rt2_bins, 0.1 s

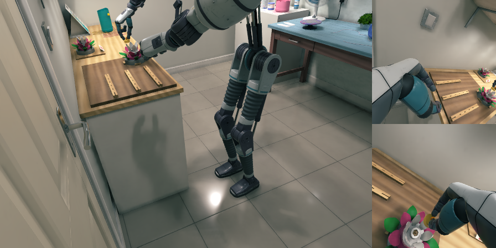R 478 -606 986, 1 -1 -100, 100 -5 1, 0, tips 21 47 153, 24 78 155, 9 54 88. L 512 111 1080, -25 -79 -57, -97 20 14, 16, tips 22 -32 153, 23 -83 155, 9 -55 92. Base. Camera 791 1078 1398, -31 -77 -56, -91 41 -7

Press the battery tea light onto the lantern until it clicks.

0 123 131 126 128 128 128 254 128 128 128 128 128 128 128 128 128 128 128 128 128 128 128 220 128 128 128 128 128 128 128 128 128 128 128 128
